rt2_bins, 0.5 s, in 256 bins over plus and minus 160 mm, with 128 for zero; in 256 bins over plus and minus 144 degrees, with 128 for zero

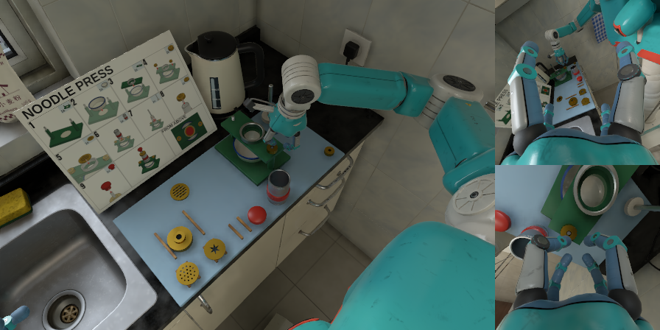R 427 -385 140, 17 -6 -98, -27 -96 1, 28, tips 0 -21 122, 22 0 122, 0 20 122, -21 0 122. L 364 188 342, -22 -97 -14, -93 16 34, 126, tips 0 73 123, 73 0 123, 0 -73 123, -73 0 123. Base. Camera 158 40 771, 37 -41 -83, -76 -65 -1

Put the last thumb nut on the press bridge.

0 98 83 102 110 131 168 186 128 126 129 129 128 129 128 129 128 127 128 129 128 128 128 128 128 128 0 128 128 128 128 128 128 128 128 128 128 128 128 128 128 128
